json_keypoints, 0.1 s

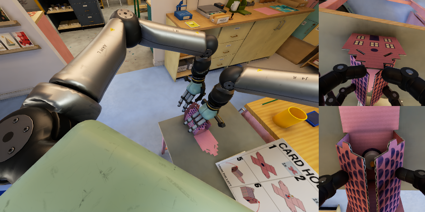R 478 -42 96, 0 0 -100, -80 60 0, 58, tips 0 -38 136, 23 103 129, 0 37 137, -23 100 132. L 542 43 136, -14 -15 -98, 80 -60 -2, 17, tips 0 21 129, 23 -79 145, 0 -14 131, -23 -79 145. Base. Camera 119 34 653, 49 27 -83, 48 -88 0
{"right": {"points": [478.7, -41.4, 216.4, 509.2, -65.3, 96.4, 447.3, -18.6, 96.4], "thumb": [0.0, -38.4, 135.7], "index": [23.0, 102.6, 129.1], "middle": [0.0, 36.8, 136.8], "ring": [-23.0, 99.9, 131.6]}, "left": {"points": [558.7, 60.7, 253.3, 556.6, 31.9, 135.4, 527.0, 54.3, 136.3], "thumb": [0.0, 20.9, 129.0], "index": [23.0, -78.7, 145.1], "middle": [0.0, -13.9, 131.3], "ring": [-23.0, -79.0, 144.7]}, "base": [0.0, 0.0, 0.000]}

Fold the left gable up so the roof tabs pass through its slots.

{"right": {"points": [478.8, -41.6, 214.3, 508.9, -65.2, 94.3, 447.7, -19.0, 94.3], "thumb": [0.0, -38.7, 136.0], "index": [23.0, 103.0, 128.4], "middle": [0.0, 36.6, 137.6], "ring": [-23.0, 103.7, 127.8]}, "left": {"points": [558.7, 60.5, 253.1, 550.6, 36.2, 135.3, 532.9, 49.7, 135.9], "thumb": [0.0, 17.8, 127.2], "index": [23.0, -78.4, 145.3], "middle": [0.0, -6.9, 126.3], "ring": [-23.0, -78.6, 144.9]}, "base": [-0.1, 0.0, 0.000]}
